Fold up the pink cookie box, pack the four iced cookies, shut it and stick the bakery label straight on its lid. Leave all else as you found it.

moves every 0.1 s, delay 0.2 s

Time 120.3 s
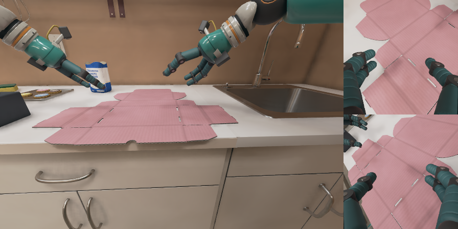C523 R510514348434565538564522574090t500446646i512553647m488553647e605483277 L438518350547571553575500434090t500554646i512447647m488447647e378473251 E497524

R513509510506501490500e499502501
R511506508505501492500e499501501
R509503507504500494500e499500501
R507502505503500495500e499500501
R504502502
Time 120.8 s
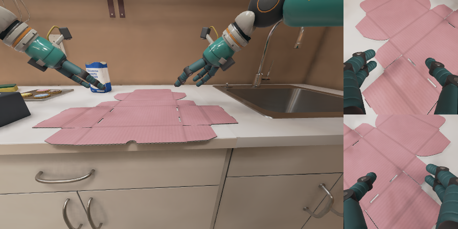C523 R517518354445570546566503575090t500446646i512553647m488553647e604484277 L438518350547571553575500434090t500554646i512447647m488447647e378473251 E497524

R501500501
hold
hold
hold
R499513500 L500513500
R499526500500501499500 L500526501
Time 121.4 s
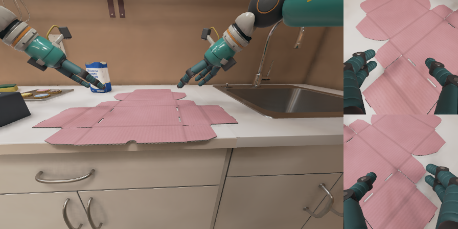C523 R518518354447571547566500575090t500446646i512553647m488553647e604484277 L438518350547571553575500434090t500554646i512447647m488447647e378473251 E497524

R500533501 L500533501
R500528501 L500529501
R500523500 L500523500
R500516499 L500516499
R500509499 L500508500
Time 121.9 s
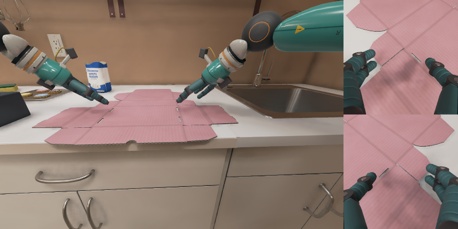C523 R517532355448571547567500574090t500446646i512553647m488553647e603491277 L438533350547571553575500434090t500554646i512447647m488447647e379479252 E497524

hold
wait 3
R500501500 L500501500
R500502500 L500502500
R500502500 L500503500
R500502500 L500502500
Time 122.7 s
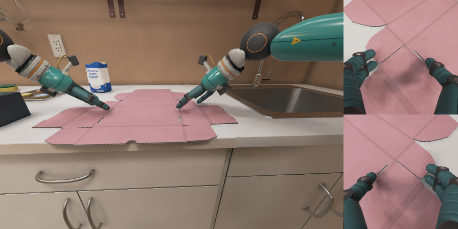C523 R517535354448571547567500574090t500446646i512553647m488553647e603492276 L438535350547571553575500434090t500554646i512447647m488447647e379481252 E497524

R500502500 L500502500
R500502500 L500502500
R500502500 L500503500
R500502501
hold
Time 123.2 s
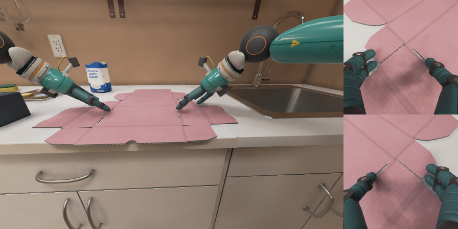C523 R517536354448571547567500574090t500446646i512553647m488553647e603493276 L438536350547571553575501434090t500554646i512447647m488447647e379481252 E497524

Lm500500499
R500502500
hold
R499502499 L501502498499500499500m500501500
R496502496499499501500 L503502495498500499500
R500501489 L508502488498500499500m500502501
R509501480m500498500 L515502479
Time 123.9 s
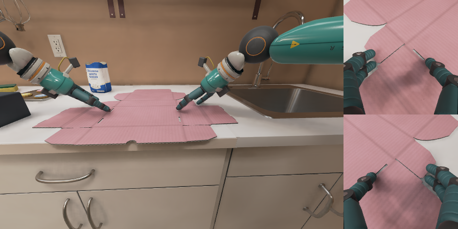C523 R517536354448571548567499574090t500446646i512553647m488553647e603493276 L438536350547570553575501433091t500554646i512447647m488446646e379481252 E497524

R518501474m500497500 L520502472
R520501472m500497500 L522502470m500506502
R520501471m500497500 L522502470498501499500m500508502
R520501472 L521502471m500508501
R520501472 L521502471m500508501
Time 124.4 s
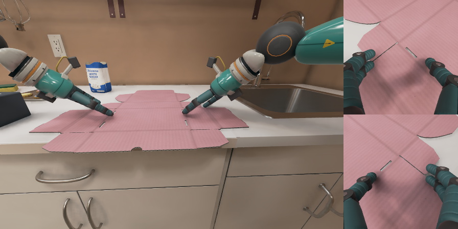C523 R524536343447571547566500575090t500446646i512553647m488554646e614492268 L446536338547571553575501434092t500554646i512447647m488443646e376478248 E497524

R519501472 L520502471
R517501476m500498501 L518502475m500507501
R513502482 L514503480m500506500
R508502488 L509503487
hold
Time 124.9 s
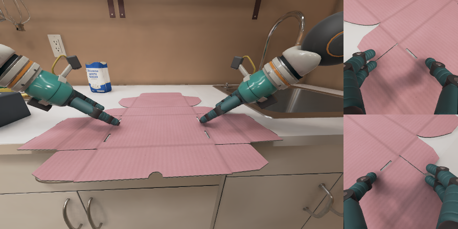C523 R533536329447571547566500575090t500446646i512553647m488553646e625489258 L456536325547571553575501433090t500554646i512447647m488448647e374478245 E497524

R501502498499501501500
hold
Lm500503501
R501502499499500500500
hold
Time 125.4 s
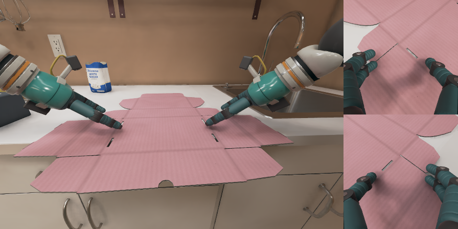C523 R535536327447570547566500575090t500446646i512553647m488553647e626488256 L457536323547571553574500433090t500554646i512447647m488448647e374478245 E497524

R500502500m500498500 Lm500503500
R500502499 L501502500
R500502497 L501502502m500502500
R500502495 L501502503
R500502495 L501502504
R500502496
Lm500500501
Lm500499501
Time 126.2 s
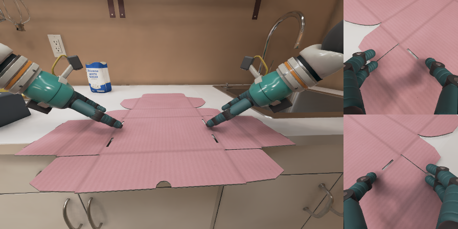C523 R535536326447570547566500575090t500446646i512553647m488553646e627488256 L457536324547571553575500433089t500554646i512447647m488450646e375479246 E497524

hold
Lm500498501
R501494504499499502500 L504494498499500499500t500491500i500507500m500499500
R502481512498498505500 L509478492498499499500t500487500i500511500
R504477523498495511500e499496501 L516472486496494501500i500511500m500499500
R506487532498492517500m500501500e494521500 L520483481493487504500t500501500i500501500m500502500
